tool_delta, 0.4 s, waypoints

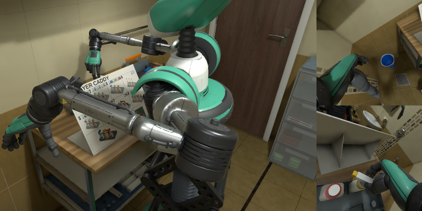R -302 615 1297, 1 100 -1, -1 0 -100, 14, tips 13 30 124, 24 58 126, 5 60 125, -10 42 56, -22 41 51. L -299 462 531, 1 100 0, 94 -1 -35, 96, tips 15 12 123, 21 -106 124, 4 -106 125, -12 -107 122, -28 -104 102. Base. Camera 797, 2 52 86, 100 -4 0

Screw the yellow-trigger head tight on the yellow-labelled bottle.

R496499502500501500486t505536484i495479491m500485493r500502499l501499501 L500500500 B500500500
